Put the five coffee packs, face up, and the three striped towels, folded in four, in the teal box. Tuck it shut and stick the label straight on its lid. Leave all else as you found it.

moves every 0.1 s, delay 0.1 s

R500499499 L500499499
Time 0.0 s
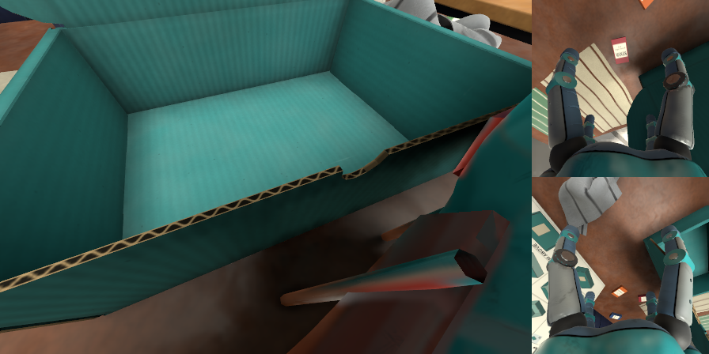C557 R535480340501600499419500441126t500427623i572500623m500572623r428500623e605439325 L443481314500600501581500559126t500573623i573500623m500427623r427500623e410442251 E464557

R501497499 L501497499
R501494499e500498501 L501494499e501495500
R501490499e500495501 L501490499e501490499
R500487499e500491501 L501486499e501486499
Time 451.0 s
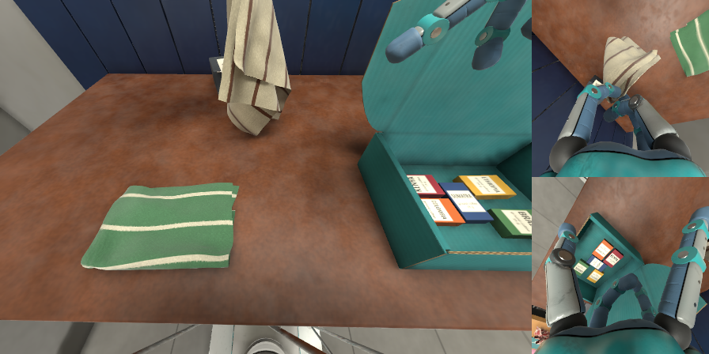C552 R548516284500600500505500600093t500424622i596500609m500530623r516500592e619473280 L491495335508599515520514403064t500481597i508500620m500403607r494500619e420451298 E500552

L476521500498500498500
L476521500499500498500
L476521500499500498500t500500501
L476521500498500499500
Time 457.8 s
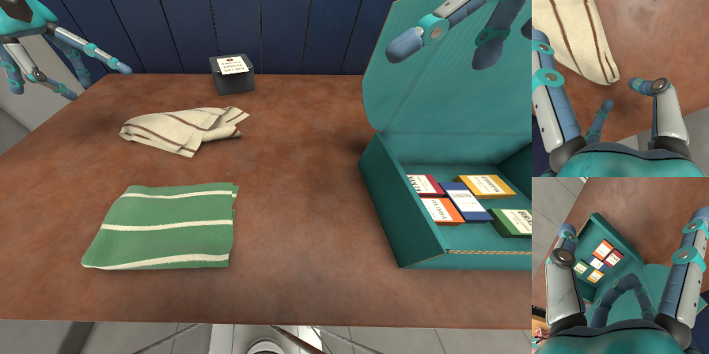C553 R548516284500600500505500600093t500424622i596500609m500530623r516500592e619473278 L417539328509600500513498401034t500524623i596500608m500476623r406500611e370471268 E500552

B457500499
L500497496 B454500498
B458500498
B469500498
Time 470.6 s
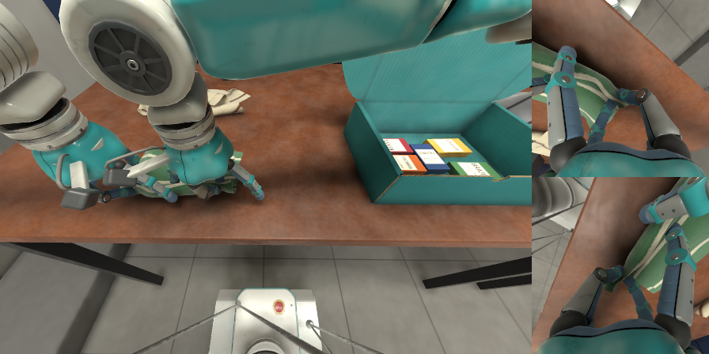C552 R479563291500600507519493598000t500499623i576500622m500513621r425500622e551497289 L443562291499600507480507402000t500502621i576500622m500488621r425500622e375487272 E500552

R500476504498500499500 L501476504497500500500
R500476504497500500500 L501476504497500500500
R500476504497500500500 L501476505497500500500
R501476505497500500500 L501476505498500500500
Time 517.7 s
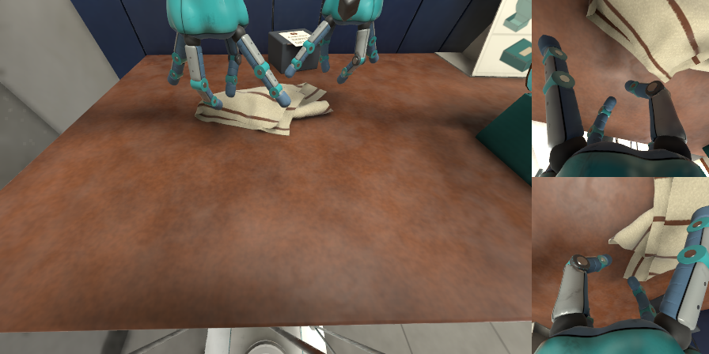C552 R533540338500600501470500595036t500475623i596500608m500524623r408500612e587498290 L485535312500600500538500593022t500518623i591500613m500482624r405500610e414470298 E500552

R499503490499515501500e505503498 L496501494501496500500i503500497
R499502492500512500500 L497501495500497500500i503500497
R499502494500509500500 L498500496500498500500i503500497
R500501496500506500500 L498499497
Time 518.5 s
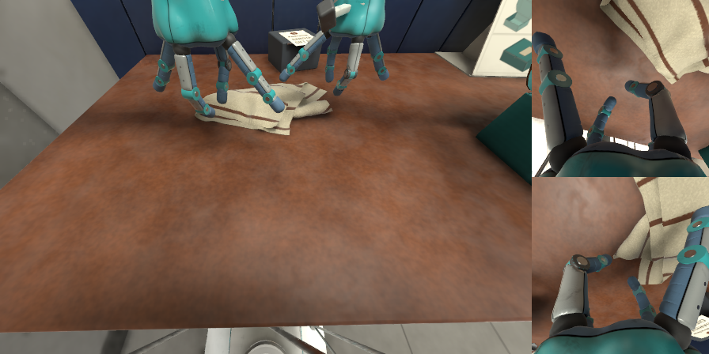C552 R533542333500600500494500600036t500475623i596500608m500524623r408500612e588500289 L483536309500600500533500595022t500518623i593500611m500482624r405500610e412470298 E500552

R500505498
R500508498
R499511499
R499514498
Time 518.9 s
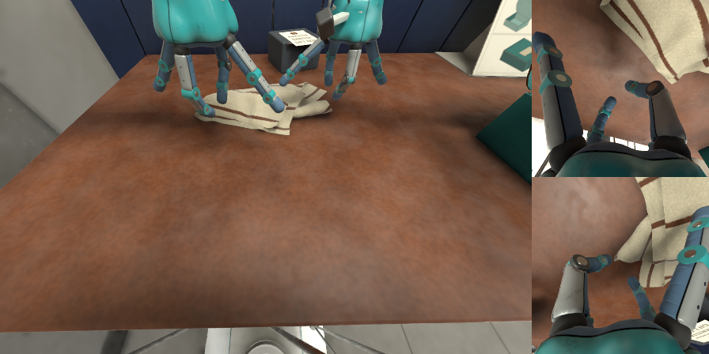C552 R533545333500600500494500600036t500475623i596500608m500524623r408500612e588502288 L483536309500600500533500595022t500518623i593500611m500482624r405500610e412470298 E500552

R500515498
R500514498
R500512498
R499508498
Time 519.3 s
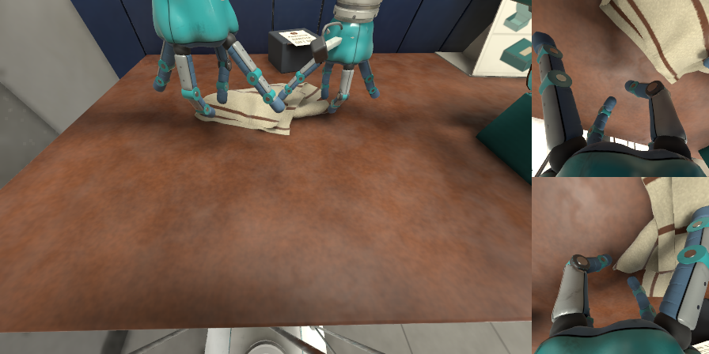C552 R532552332500600500494500600036t500475623i596500608m500524623r408500612e588505286 L483536309500600500533500595022t500518623i593500611m500482624r405500610e412470298 E500552

R499505499
R500502499
hold
hold
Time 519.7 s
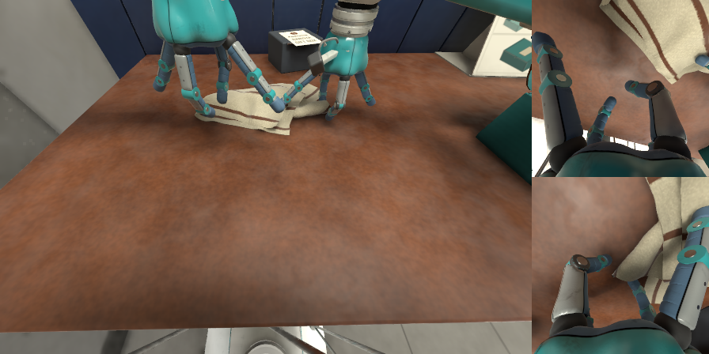C552 R532554332500600500494500600036t500475623i596500608m500524623r408500612e587505286 L483536309500600500533500595022t500518623i593500611m500482624r405500610e412470298 E500552

Rt500504500m500496500
Rt500505500
Rt500505500m500496500
Rt500505500m500496500
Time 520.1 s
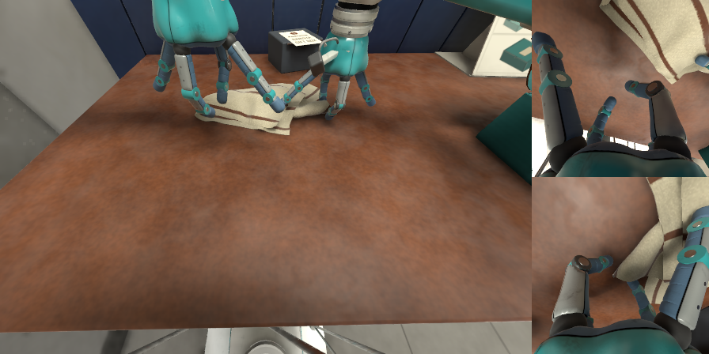C552 R532554332500600500494500600029t500479623i596500608m500522623r408500612e587505286 L483536309500600500533500595022t500518623i593500611m500482624r405500610e412470298 E500552

Rt500505500m500496500
Rt500505500m500496500
Rt500505500m500495500
Rt500505500m500495500
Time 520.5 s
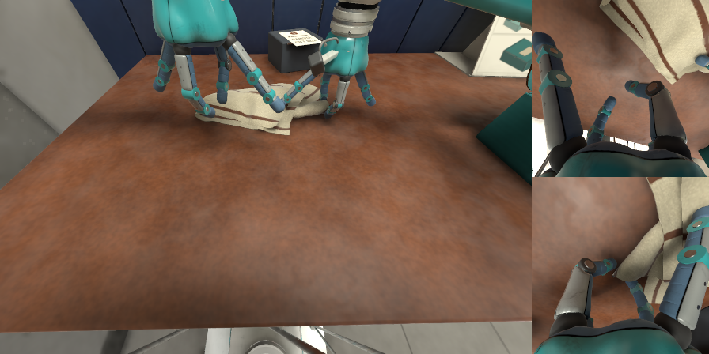C552 R532554332500600500494500600019t500485623i596500608m500517623r408500612e587505286 L483536309500600500533500595022t500518623i593500611m500482624r405500610e412470298 E500552

Rt500505500m500495500
Rt500505500m500495500
Rt500505500m500495500
Rt500505500m500495500
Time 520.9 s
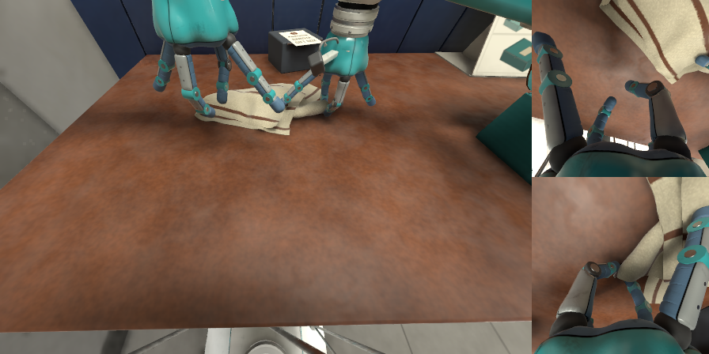C552 R532554332500600500494500600007t500491623i596500608m500512623r408500612e587505286 L483536309500600500533500595022t500518623i593500611m500482624r405500610e412470298 E500552

Rt500505500m500495500
Rt500505500m500494500
Rt500506499m500494499
Rm500491501
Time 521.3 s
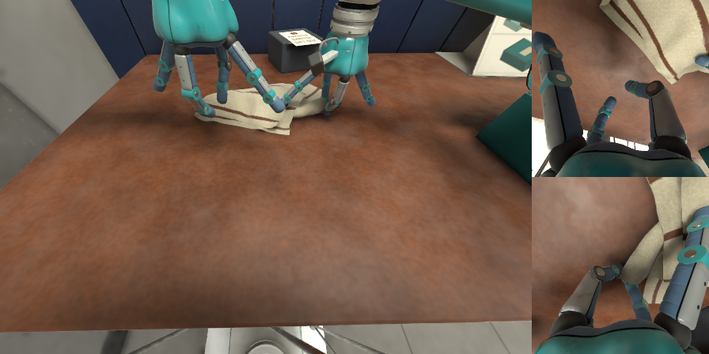C552 R532554332500600500494500600000t500495625i596500608m500509625r408500612e587505286 L483536309500600500533500595022t500518623i593500611m500482624r405500610e412470298 E500552

Rt500505498m500491500
Rt500512494i498500502m500484490r497500498
Rt500518489i496500504m500475481r499500500
Rt500522486i495500504m500470476r503500502
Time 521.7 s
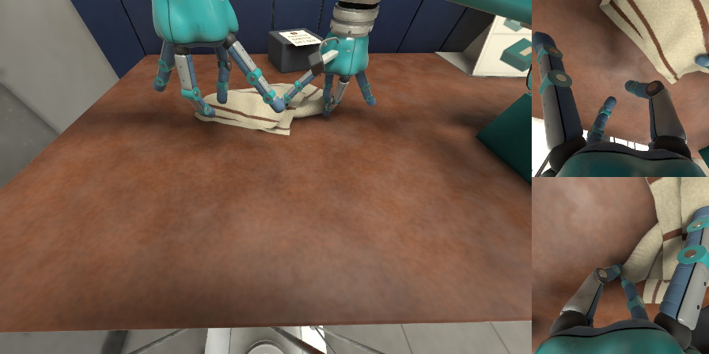C552 R532554332500600500494500600000t500496625i595500609m500509628r407500611e587505286 L483536309500600500533500595022t500518623i593500611m500482624r405500610e412470298 E500552

Ri495500504m500469477r506500505
Ri495500504r506500504
Ri495500504r503500502
Ri494500504m500470479r502500501
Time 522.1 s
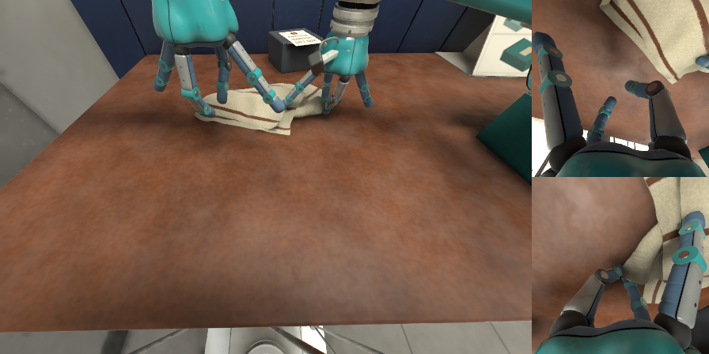C552 R532554332500600500494500600000t500500623i590500614m500508626r414500617e587505286 L483536309500600500533500595022t500518623i593500611m500482624r405500610e412470298 E500552

Rt500517488i494500504r504500503
Rr505500503
Ri495500503r503500502
Rr501500500
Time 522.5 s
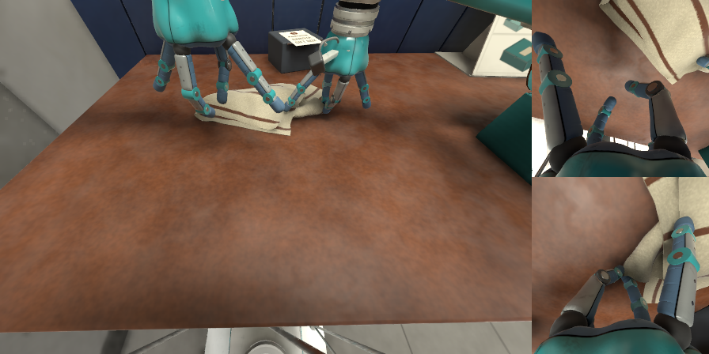C552 R532554332500600500494500600000t500500623i584500618m500508626r418500619e587505286 L483536309500600500533500595022t500518623i593500611m500482624r405500610e412470298 E500552

Rr501500500
Ri498500501
Ri498500501r503500502
Rr504500502
Ri498500501r503500501
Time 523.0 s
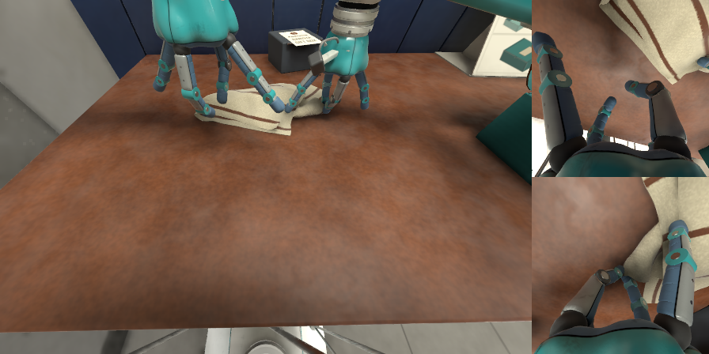C552 R532554332500600500494500600000t500500623i580500620m500508626r421500621e587505286 L483536309500600500533500595022t500518623i593500611m500482624r405500610e412470298 E500552

Rr501500500
Rr502500500
Rr502500501
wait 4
R500500499
hold
hold
hold
R500499499 L500498499
R500494499e498498498 L500493499e500498499
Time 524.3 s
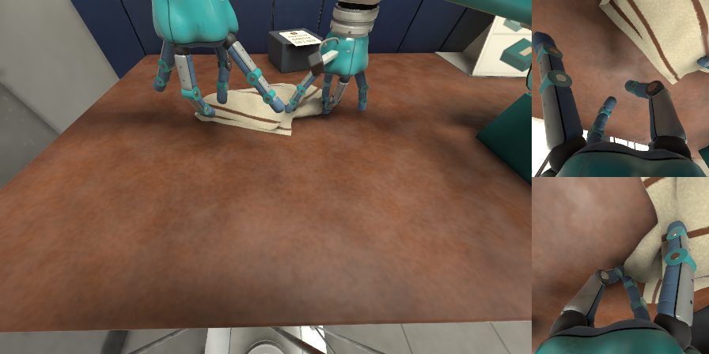C552 R532554332500600500494500600000t500500623i579500621m500508626r425500622e587505286 L483536309500600500533500595022t500518623i593500611m500482624r405500610e412470298 E500552

R500486500e496493496 L500485500e500493498
R499478500i499500500e494489495 L500478499e500487498
R500474499e495487495 L500475498e500484498
R500475499i499500500e496486496 L500475499e500484498
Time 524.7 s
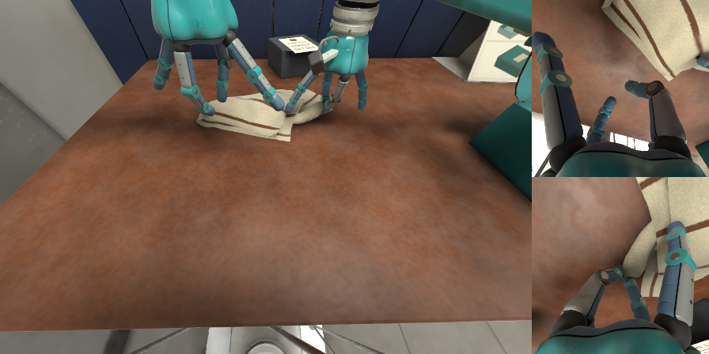C552 R532553332500600500494500600000t500500623i578500621m500508626r425500622e585507284 L483535309500600500532500595022t500518623i593500611m500482624r405500610e411471297 E500552

R500478500i498500501e496486496 L500479499e500486498
R500482499e495488495 L500482499e500487498
R500487499e495490494 L500487499e501489498
Re496496495 L500494499e501496499
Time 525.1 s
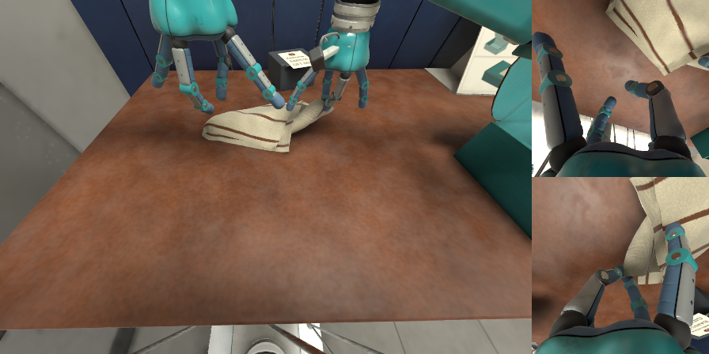C552 R532553332500600500494500600000t500500623i576500622m500508626r425500622e583510282 L483535310500600500533500595022t500518623i593500611m500482624r405500610e411474296 E500552

R500498499
hold
hold
hold
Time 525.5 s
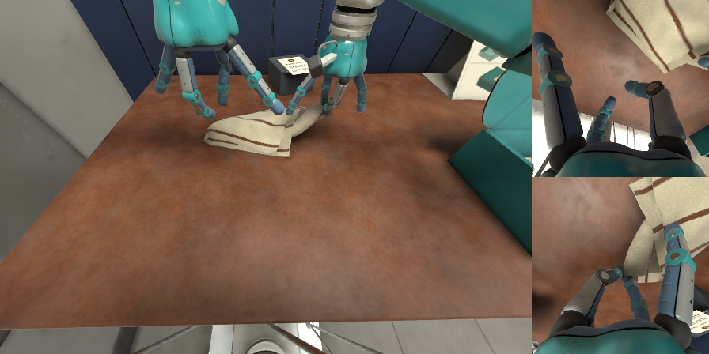C552 R532555332500600500494501600000t500500623i576500622m500508626r425500622e582512282 L483536309500600500533500595022t500518623i593500611m500482624r405500610e411476296 E500552

R500497501501497500500 L502500500500499500500
R500497503501494500500 L504502501
R500497504500491500500 L507504502500499500500
R500496505500489500500 L509506503500498500500
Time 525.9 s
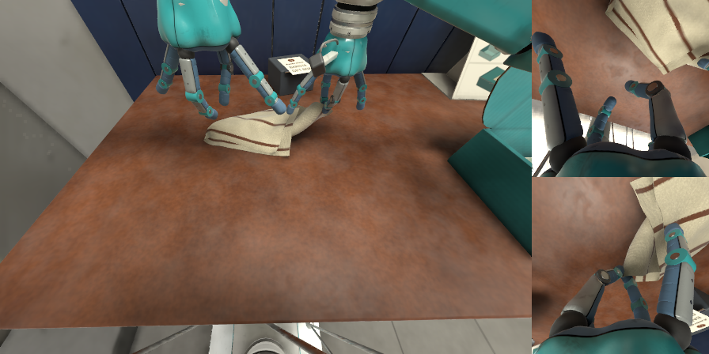C552 R532554333500600500488500599000t500500623i576500622m500508626r425500622e582511283 L484537310500600500532500595022t500518623i593500611m500482624r405500610e413477296 E500552

R500496506500486500500 L510507504500498500500
R501496507500484500500 L511508504500498500500
R501496507500483500500 L512508504500498500500
R501495507501483500500 L511508505
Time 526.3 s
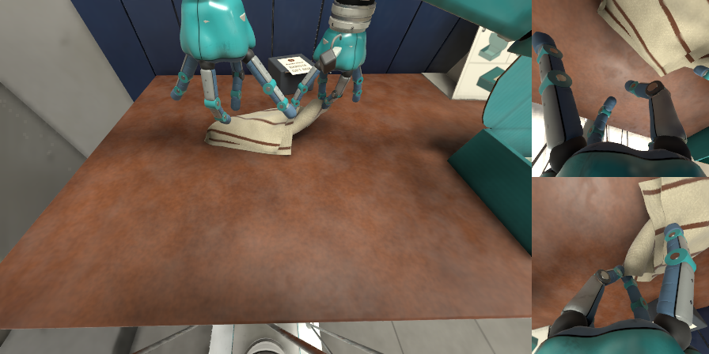C552 R533553336500600500466500594000t500500623i576500622m500508626r425500622e582507285 L489541312500600500528500596022t500518623i593500611m500482624r405500610e419479297 E500552

R501495508501484500500 L511508505500498500500
R501497508500484500500 L511508504
R501497508500483500500 L511508504501499500500
R501497507500483499500 L512508503501499500500
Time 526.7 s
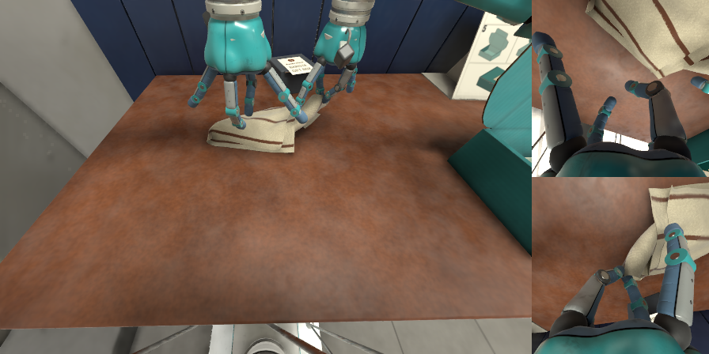C552 R533553340499600500443499582000t500500623i576500622m500508626r425500622e582504287 L494545315500600499526501596022t500518623i593500611m500482624r405500610e424482297 E500552

R501497507501483499500 L512507503
R501498507501483500500 L511507504500499500500
R502498507500484500500 L511507503500499500500
R501498507500484500500 L511507503500499500500
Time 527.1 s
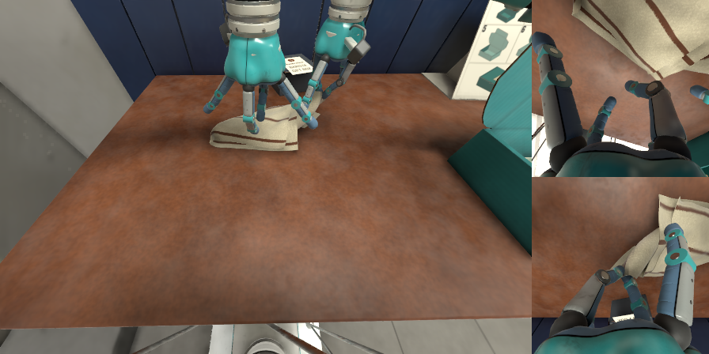C552 R534552344500600501424499565000t500500623i576500622m500508626r425500622e581501289 L499549317500600500525500597022t500518623i593500611m500482624r405500610e431484297 E500552

R501498507500483500500 L510506503
R502498507500483499500 L510506502
R502498507501484499500 L510506503501499500500
R502498506501484500500 L509506503
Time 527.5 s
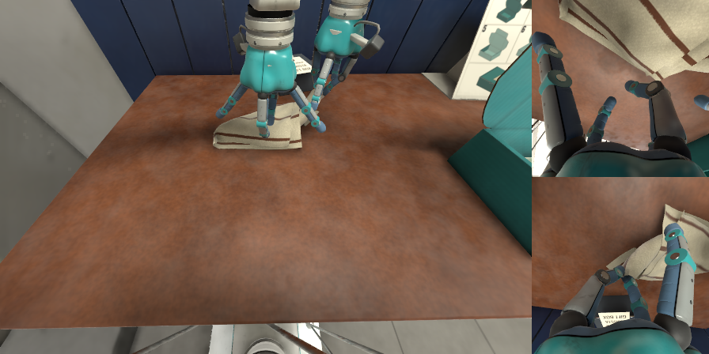C552 R534552347500600500410500543000t500500623i576500622m500508626r425500622e579498291 L503553318500600499524501597022t500518623i593500611m500482624r405500610e436486296 E500552

R502498506500483500500 L509505502
R502498506500483500500 L509505502
R501498505500486500500 L509504502
R502498504501488499500 L507503501
